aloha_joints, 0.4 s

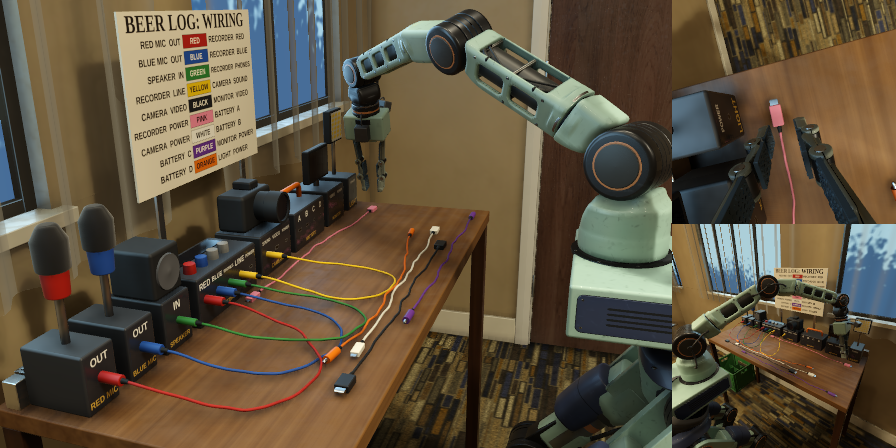R joints 23 58 -24 53 10 64 51, 578 -437 82, 0 -25 -97, -100 0 0, 27. Torso joints 280. Base. Camera 87 1077 480, 35 -89 -30, -93 -35 -3
[0.408, 1.004, -0.427, 0.917, 0.174, 1.115, 0.882, 0.20, 0.280, 0.000, 0.000, 0.000]

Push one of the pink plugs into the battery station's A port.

[0.345, 1.005, -0.479, 0.947, 0.123, 1.051, 0.939, 0.20, 0.280, 0.000, 0.000, 0.000]
